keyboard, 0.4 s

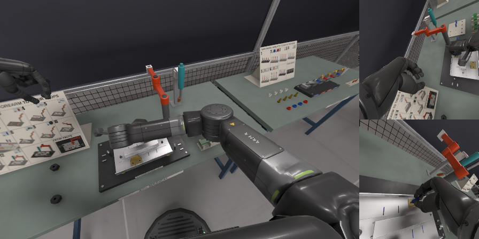R -179 515 376, 5 99 15, 10 -15 98, 3, tips 14 38 124, 23 55 125, 6 57 125, -10 43 56, -22 42 51. L -423 244 318, 0 100 0, -44 0 -90, 12, tips 15 -33 125, 24 -60 126, 6 -61 125, -10 -40 66, -22 -39 60. Base. Head -9 47. Camera 615, 0 73 68, 100 0 0

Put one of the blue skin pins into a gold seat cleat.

R> d1 f9 x3 L> x1
